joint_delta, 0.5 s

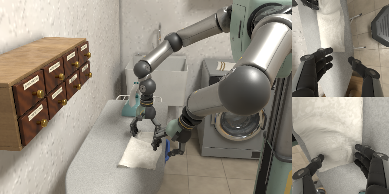R joints 62 24 -92 87 -74 -27 158, 481 -94 898, 4 -1 -100, 99 -15 4, 81, tips 0 -53 145, 23 45 146, 0 46 147, -23 46 146. L joints 65 65 -115 135 -16 -48 102, 381 168 981, 45 -27 -85, -83 23 -51, 39, tips 0 29 145, 23 -28 147, 0 -28 146, -23 -28 147. Torso joints 924. Camera 370 1085 1546, 8 -93 -37, -100 -10 1

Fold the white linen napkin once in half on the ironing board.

R500498500490503503492515t500493500i500507500m500507500r500507500 L500500500500500500500501t500500500i500500500m500499500r500500500
